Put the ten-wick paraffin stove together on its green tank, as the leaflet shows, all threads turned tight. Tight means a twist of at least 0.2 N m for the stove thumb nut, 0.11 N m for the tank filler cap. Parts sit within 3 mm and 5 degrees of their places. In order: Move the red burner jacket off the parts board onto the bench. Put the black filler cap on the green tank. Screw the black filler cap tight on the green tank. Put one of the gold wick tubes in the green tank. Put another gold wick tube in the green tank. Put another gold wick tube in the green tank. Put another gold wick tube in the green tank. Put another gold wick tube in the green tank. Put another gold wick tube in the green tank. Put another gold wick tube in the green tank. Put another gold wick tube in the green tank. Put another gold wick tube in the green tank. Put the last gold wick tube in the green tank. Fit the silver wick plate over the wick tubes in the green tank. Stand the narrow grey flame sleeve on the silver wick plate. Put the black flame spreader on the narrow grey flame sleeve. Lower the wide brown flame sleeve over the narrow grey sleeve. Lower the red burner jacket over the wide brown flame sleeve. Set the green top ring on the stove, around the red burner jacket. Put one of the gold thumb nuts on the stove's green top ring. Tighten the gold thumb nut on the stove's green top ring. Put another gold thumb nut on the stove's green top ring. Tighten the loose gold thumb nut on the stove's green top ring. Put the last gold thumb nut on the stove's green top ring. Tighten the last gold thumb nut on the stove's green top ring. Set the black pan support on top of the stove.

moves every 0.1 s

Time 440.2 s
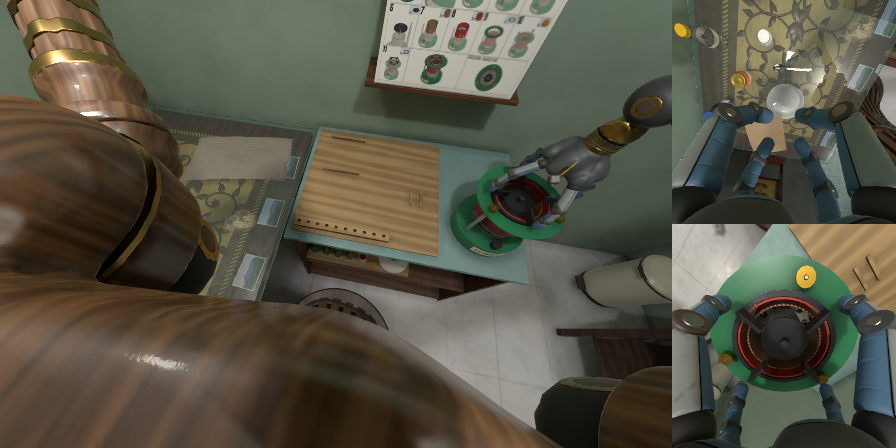C565 R642635337500600500518500598188t500396679i604501679m500603679r396500679e670539240 L328587292499600500569500572050t500535679i535500678m500466679r465500679e403522361

R497469483e498481484
R495465475e497478478
R494465471e497480474
R495470474e497484476
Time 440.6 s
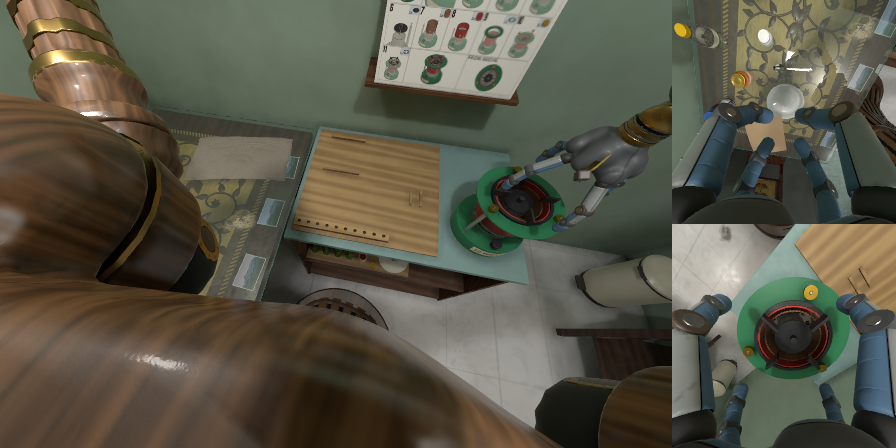C565 R640621328501600501518499598188t500396679i604500679m500603679r396500679e669529229 L328587292499600500569500572050t500535679i535500678m500466679r465500679e404522361

R497478481e497487484
R498487489e498492492
R499495495
hold
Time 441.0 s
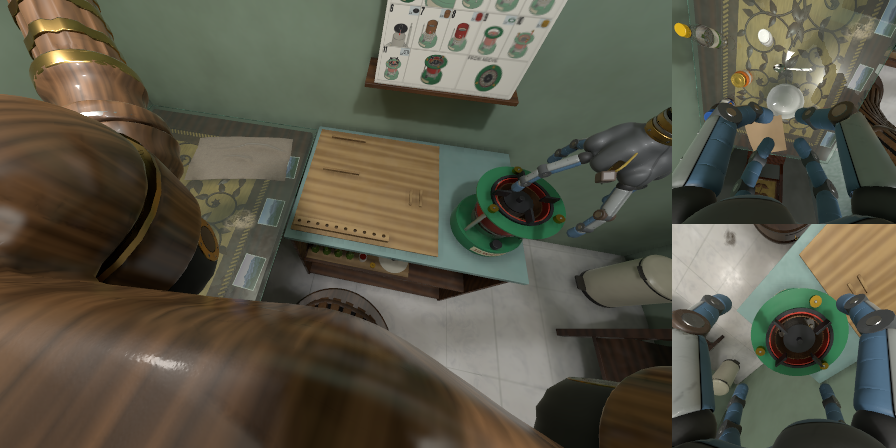C565 R639614323500600501518499598188t500396679i604500679m500603679r396500679e668525224 L328587292499600500569500572050t500535679i535500678m500466679r465500679e404523362

hold
hold
hold
hold
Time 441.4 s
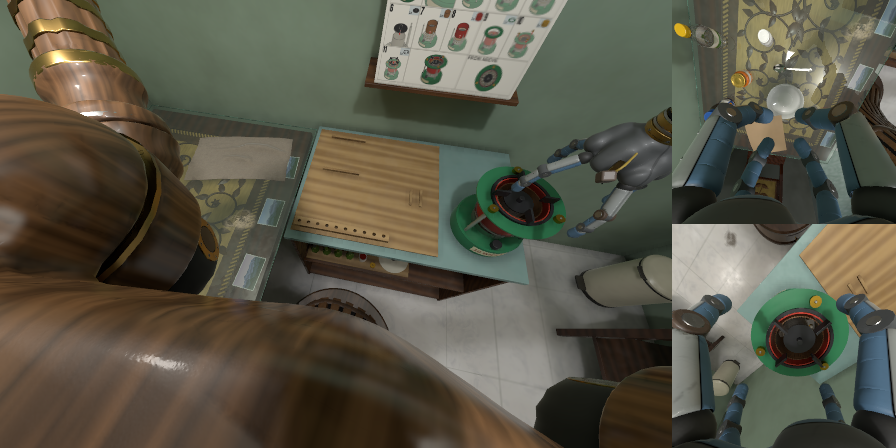C565 R639615323500600500518500598188t500396679i604500679m500603679r396500679e667525224 L328587292499600500569500572050t500535679i535500678m500466679r465500679e404522362

hold
hold
hold
hold
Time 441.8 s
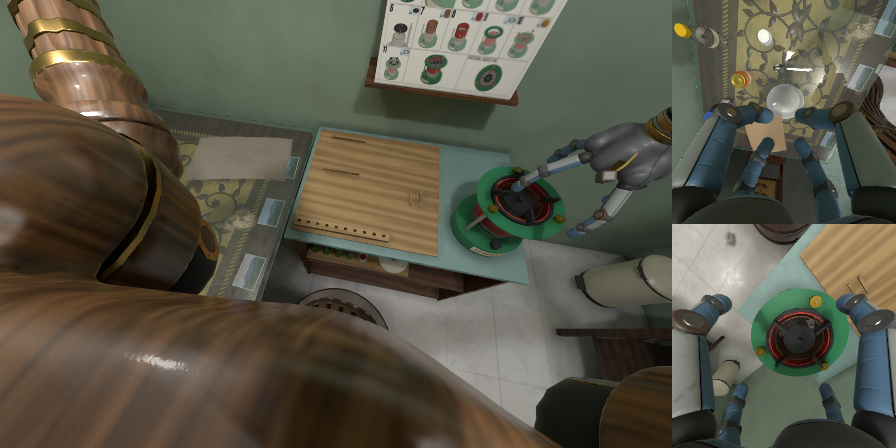C565 R639615323500600500518500598188t500396679i604500679m500603679r396500679e668525224 L328587292499600500569500572050t500535679i535500678m500466679r465500679e404522362

hold
hold
hold
hold
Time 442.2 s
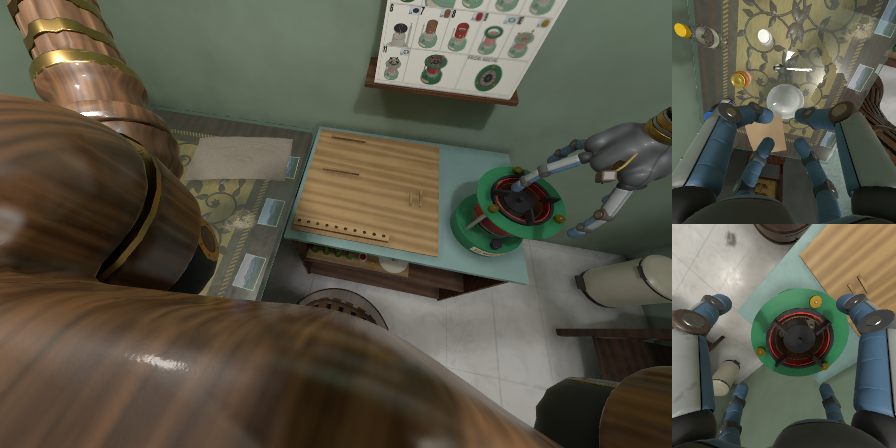C565 R639615323500600500518500598188t500396679i604500679m500603679r396500679e668525224 L328587292499600500569500572050t500535679i535500678m500466679r465500679e404522362

done
